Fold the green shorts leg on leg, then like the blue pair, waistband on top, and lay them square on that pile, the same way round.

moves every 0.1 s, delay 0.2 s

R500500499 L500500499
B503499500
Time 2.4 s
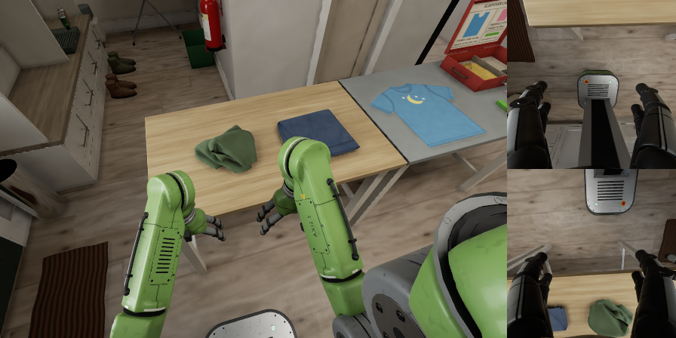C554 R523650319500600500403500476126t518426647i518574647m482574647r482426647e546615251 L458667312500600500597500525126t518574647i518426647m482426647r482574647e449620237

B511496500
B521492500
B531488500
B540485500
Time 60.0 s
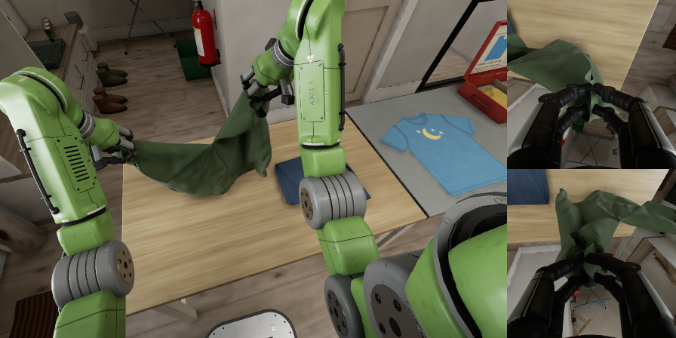C554 R501595379463585537411479460000t519488646i518500639m482508644r482492644e535597303 L414619351505594534408518465000t519508644i518494642m482490644r482507643e432609274

R497496499498505500500 L482473501505502499500
R497496499499505500500 L481472501506502499500
R497497499499506500500 L481473500506501500500
R498496499499506500500 L483475500505501500500
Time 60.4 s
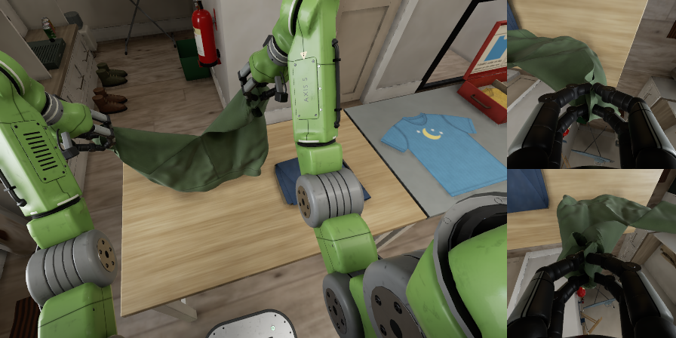C554 R500594379466586537408477469000t519488646i518500639m482508644r482492644e533596304 L406608352507591540407521468000t519508644i518494642m482490644r482507643e427602275

R498496498499505500500 L485477500504501500500
R499497499499504501500 L489482500504501500500
R500498499 L493487500
R501499499500501500500 L497492499
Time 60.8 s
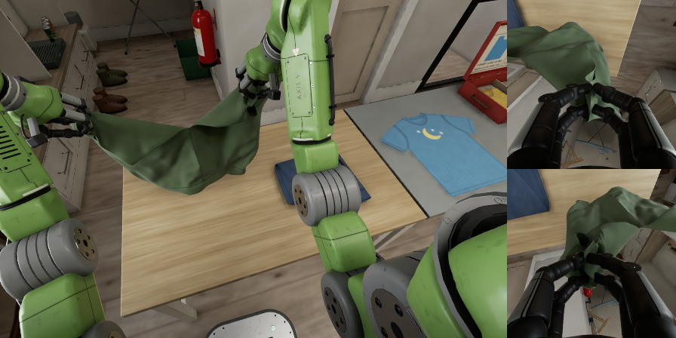C554 R498593380469587539406477477000t519488646i518500639m482508644r482492644e532595304 L398597353508588546407523471000t519508644i518494642m482490644r482507643e421596277

L500496498501500500500
hold
Rr500540470
R501498498
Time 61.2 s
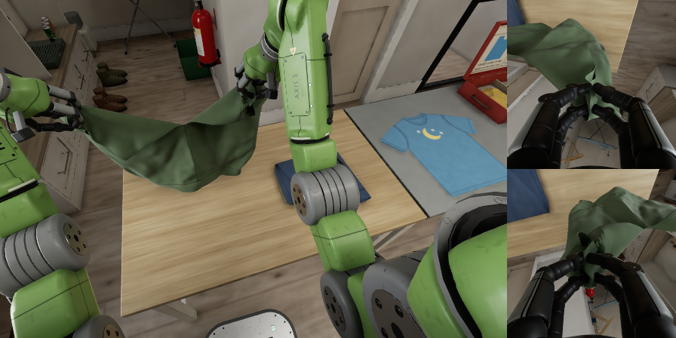C554 R498593380470587539405476479000t519488646i518500639m482508644r482492643e531594304 L396594354509587548407524473000t519508644i518494642m482490644r482507643e419594277

hold
hold
hold
hold
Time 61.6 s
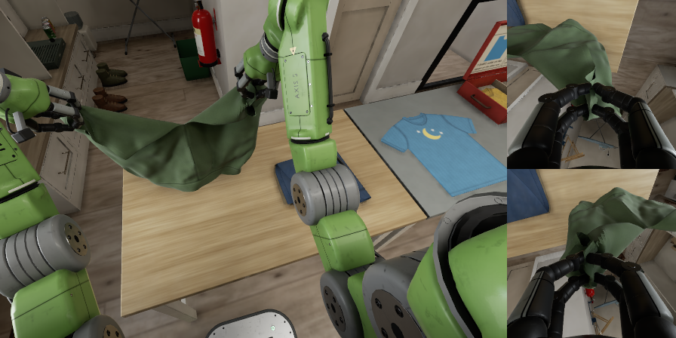C554 R498593380470587539405476479000t519488646i518500639m482508644r482492643e531594304 L396594354509587548407524473000t519508644i518494642m482490644r482507643e419594278

hold
hold
hold
hold
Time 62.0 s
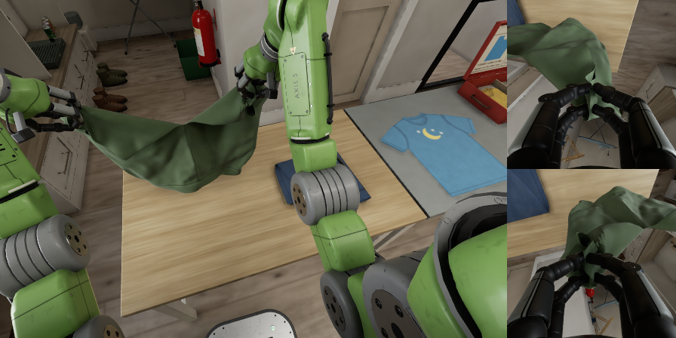C554 R498593380470587539405476479000t519488646i518500639m482508644r482492643e531594304 L396594354509587548407524473000t519508644i518494642m482490644r482507643e419594277

hold
hold
hold
hold
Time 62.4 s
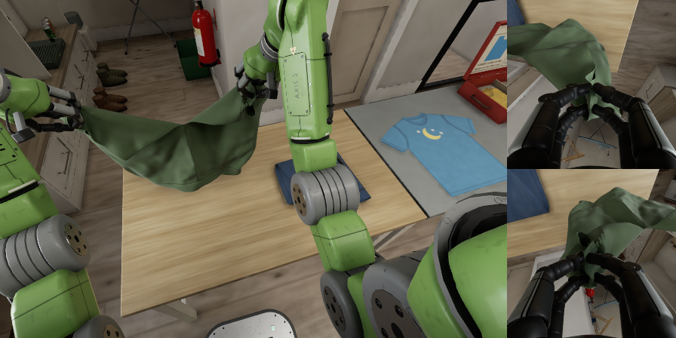C554 R498593380470587539405476479000t519488646i518500639m482508644r482492643e531594304 L396594354509587548407524473000t519508644i518494642m482490644r482507643e419594277

hold
hold
hold
hold
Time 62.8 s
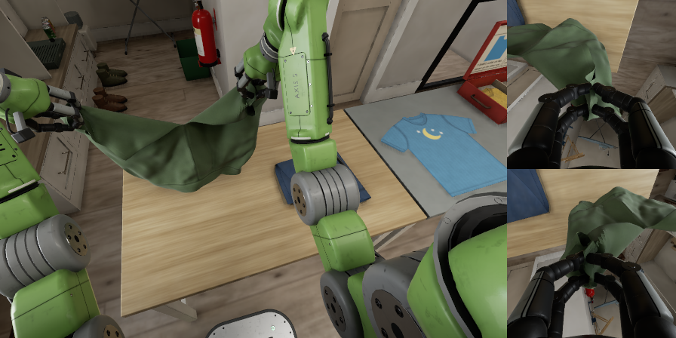C554 R498593380470587539405476479000t519488646i518500639m482508644r482492643e531594304 L396594354509587548407524473000t519508644i518494642m482490644r482507643e419594277

R500499505 L499498505
R499500513e498494509 L497499512500500501500e498493509
R498501521 L495500520e497489512
R497502526500501499500 L494501525500500501500e496491518
R496505529 L493503528e494494521
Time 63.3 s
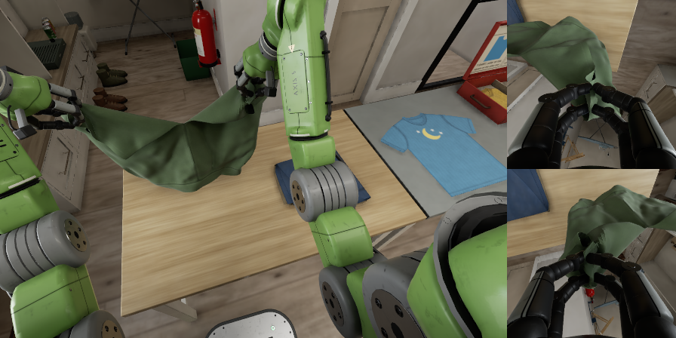C554 R497594383470587538405476479000t519488646i518500639m482508644r482492643e531594307 L395595357508587548407524473000t519508644i518494642m482490644r482507643e419594280

R496505529501500499500 L492503528501500501500e494492519
R497506524e497498511 L493504523501500502500e496495517
R497508519501501500500e497498512 L495506519e498499509
R497516515501501500500e498501508 L497514515501499501500e498505511
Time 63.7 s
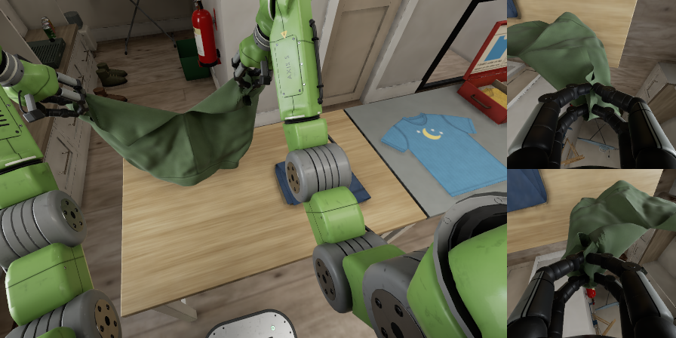C554 R495595395471588537405478479000t519488646i518500639m482508644r482492643e529590314 L392596368508588547406523473000t519508644i518494642m482490644r482507643e417589286

R498523513 L498522512
R499527509 L498526509
R500527505501500500500 L499528504500500501500
R502525495499500499500 L502525495499500501500
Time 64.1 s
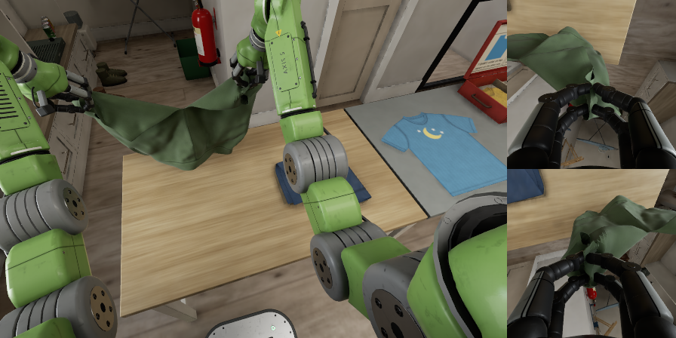C554 R494602403472588538404478480000t519488646i518500639m482508644r482492643e528590317 L390602376506588546406521472000t519508644i518494642m482490644r482507643e416590291

R504519486499500498500 L504520486498500500500
R507517477498500498500 L506516477498500500500
R508515470 L508515470498500501500
R509515467498500498500e503521482 L509515467497500501500e505510491
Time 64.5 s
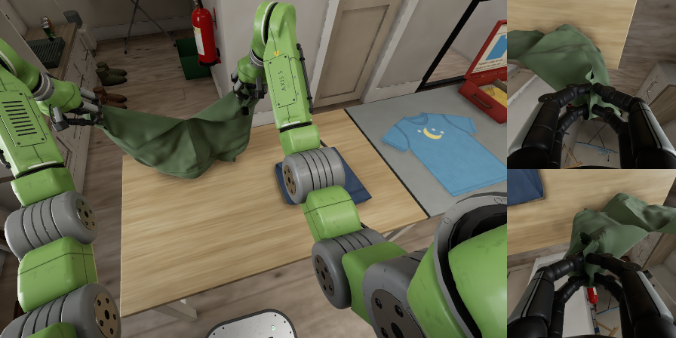C554 R494613402473589537404480480000t519488646i518500639m482508644r482492643e528597314 L390613375506589545406520472000t519508644i518494642m482490644r482507643e418597288

R509515467497500498500 L509515466496500500500
R508516469497500498500 L509516468497500500500
R507518471497500498500 L508517471497500500500
R507518472497500498500 L507518473496500500500
